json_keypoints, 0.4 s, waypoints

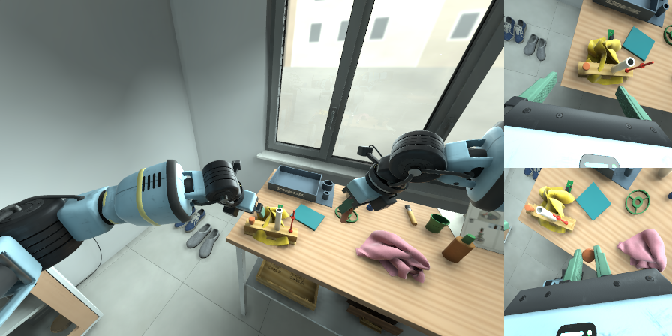R 529 -261 238, 36 12 -93, 33 -95 0, 22. L 587 23 175, 48 -22 -85, -40 -92 1, 110. Base. Camera 189 0 567, 86 0 -52, 0 -100 0
{"right": {"points": [485.6, -275.8, 348.8, 522.0, -241.3, 237.8, 535.7, -281.3, 237.9]}, "left": {"points": [529.4, 49.3, 277.3, 561.4, -36.2, 175.9, 612.9, 83.1, 174.8]}, "base": [0.0, 0.0, 0.000]}

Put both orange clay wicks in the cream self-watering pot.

{"right": {"points": [485.6, -275.8, 349.0, 525.6, -251.8, 238.0, 532.1, -270.7, 238.0]}, "left": {"points": [544.5, 41.3, 239.8, 586.1, -22.7, 138.3, 619.1, 53.8, 137.8]}}
